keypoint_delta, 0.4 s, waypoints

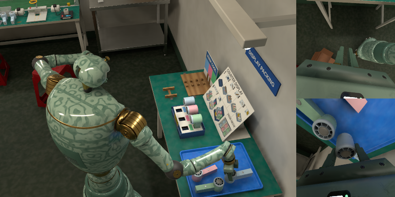R 421 1397 794, 26 96 -10, 28 2 96, 56. L -323 1276 1451, 43 90 -3, -7 0 -100, 14. Base. Camera 1489, -2 71 70, 100 2 0

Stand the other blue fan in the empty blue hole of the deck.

R483426523519487487497503470 L500500500 B500500499
